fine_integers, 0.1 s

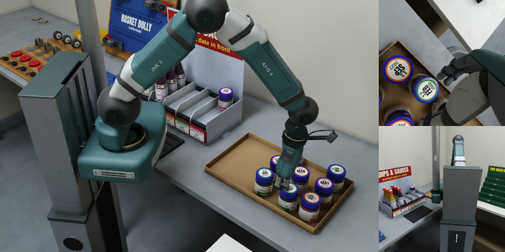R 533 53 143, 21 51 -84, -48 -69 -54, 67, tips 15 6 125, 24 88 126, 7 88 126. Base. Camera 390 -868 963, -14 80 -58, 99 15 -3
53307,5296,14324,-24568,7293,-760,6663,1493,641,12485,2388,8832,12620,667,8776,12581,0,0,0

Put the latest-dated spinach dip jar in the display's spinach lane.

53328,5333,10309,-24551,7294,-776,7392,1503,230,12462,2383,9141,12583,661,9108,12565,1,1,0
